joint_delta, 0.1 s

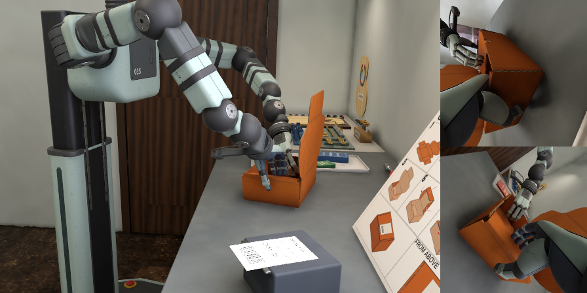R joints 108 21 11 86 -38 -19 -91, 527 -108 64, 20 23 -95, 7 97 25, 51, tips 13 9 104, 17 74 104, 3 73 104, -11 70 102. L joints 79 42 73 95 20 5 -142, 538 95 20, 49 1 -87, -4 100 -1, 3, tips 11 -31 102, 19 -46 103, 4 -48 103, -10 -50 101. Torso joints 724. Base. Camera 737 -1059 390, -33 91 -25, 94 34 1

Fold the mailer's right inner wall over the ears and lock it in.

R486490500485515500506484t500500500i500492501m500493501r500500500 L492493494485503492498497t507472485i498514494m500507497r500504499 T498 B500500500
